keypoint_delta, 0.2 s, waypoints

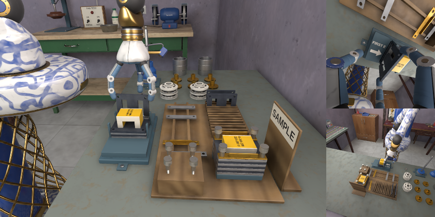R -92 250 577, -3 99 -16, -17 -16 -97, 99, tips 0 -53 147, 53 26 147, -54 27 147. Base. Camera 355, -2 47 88, 100 3 0

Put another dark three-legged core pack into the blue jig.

R499500495495497487507502515t500500500i488498500m512498500 B500500500
